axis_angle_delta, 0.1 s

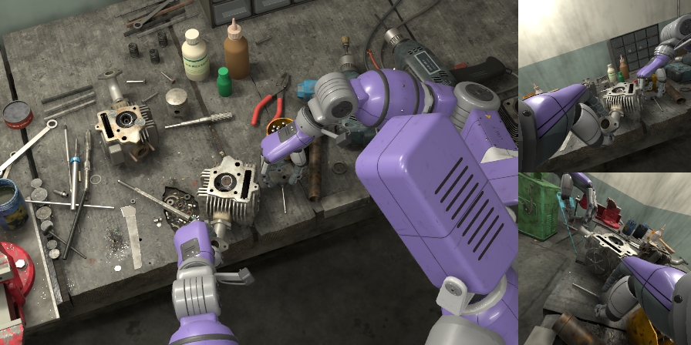R 526 -199 18, -4 17 -98, 82 57 6, 17, tips 15 25 124, 15 69 125, 7 44 74, -10 40 66. L 563 18 81, 0 -44 -90, -72 62 -31, 25, tips 15 -24 124, 21 -65 126, 5 -65 126, -12 -60 122. Camera 105 655 1464, 27 -49 -83, -90 -43 -4

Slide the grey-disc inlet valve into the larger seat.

right position: -0.1 0.0 -0.1; rotation: 0.00 0.00 -1.00 2.0; gripper: 1.5; thumb: 0.0 0.2 0.0; index: 0.0 -0.2 0.0; middle: 0.0 0.0 0.0; ring: 0.0 0.0 0.0
left position: 0.0 0.0 0.1; rotation: -0.46 -0.17 0.87 0.1; gripper: 1.1; thumb: 0.4 -1.4 -0.3; index: 0.0 0.7 -0.2; middle: 0.0 0.2 -0.1; ring: 0.0 0.1 0.0
